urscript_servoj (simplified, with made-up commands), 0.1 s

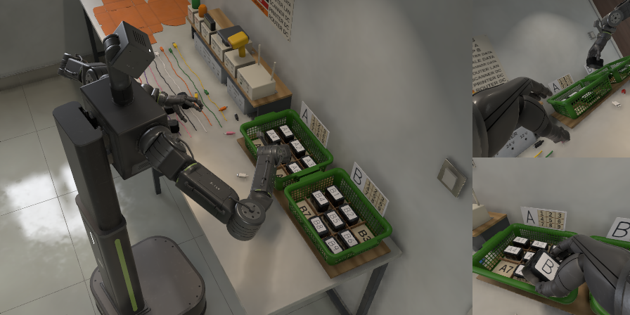R joints 39 73 -53 120 55 -40 79, 497 -220 995, 8 62 -78, 97 -22 -7, 42, tips 13 11 105, 18 65 106, 3 66 105, -10 66 102, -23 65 92. L joints -19 70 -23 128 49 9 13, 383 166 953, 37 -60 -71, -66 37 -66, 71, tips 13 -3 106, 18 -84 106, 4 -89 104, -10 -91 102, -23 -90 85. Torso joints 780. Base. Camera -399 -1187 2370, 41 55 -73, 81 -59 1
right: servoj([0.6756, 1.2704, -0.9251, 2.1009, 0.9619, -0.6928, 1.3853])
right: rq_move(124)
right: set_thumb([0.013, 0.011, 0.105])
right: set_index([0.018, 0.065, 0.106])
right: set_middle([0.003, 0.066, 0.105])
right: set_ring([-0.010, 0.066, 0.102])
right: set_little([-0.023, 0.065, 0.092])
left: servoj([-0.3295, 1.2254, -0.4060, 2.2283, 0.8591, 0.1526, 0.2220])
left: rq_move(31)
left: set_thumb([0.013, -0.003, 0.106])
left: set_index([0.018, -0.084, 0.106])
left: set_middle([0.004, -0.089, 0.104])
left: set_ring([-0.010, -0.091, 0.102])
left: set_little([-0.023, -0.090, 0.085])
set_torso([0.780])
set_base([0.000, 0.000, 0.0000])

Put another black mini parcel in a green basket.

right: servoj([0.7302, 1.3079, -0.9542, 2.0102, 0.9618, -0.8268, 1.1512])
right: rq_move(170)
right: set_thumb([0.013, 0.031, 0.102])
right: set_index([0.018, 0.055, 0.104])
right: set_middle([0.004, 0.060, 0.104])
right: set_ring([-0.010, 0.063, 0.102])
right: set_little([-0.023, 0.064, 0.092])
left: servoj([-0.6206, 1.1761, -0.0187, 2.3129, 0.8767, -0.2564, 0.1643])
left: rq_move(0)
left: set_thumb([0.013, 0.012, 0.102])
left: set_index([0.018, -0.091, 0.103])
left: set_middle([0.004, -0.091, 0.105])
left: set_ring([-0.010, -0.092, 0.101])
set_base([0.000, 0.000, 0.0006])
